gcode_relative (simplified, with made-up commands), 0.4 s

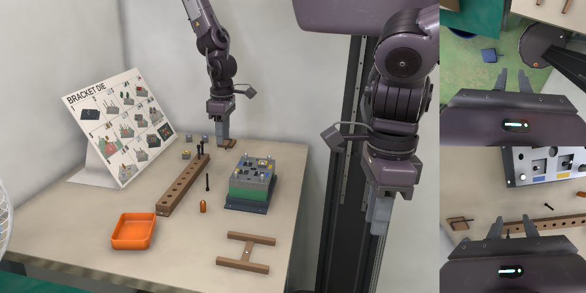R 33 -379 121, 0 1 -100, 94 33 0, 44. L 299 138 185, 1 0 -100, -86 -50 0, 24. Camera 841 251 531, -72 -57 -39, -62 79 -1

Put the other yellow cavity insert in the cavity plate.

T1 G91 G1 X-4.3 Y-49.5 Z-7.3 A0.2 B0.0 C29.8 S43.6
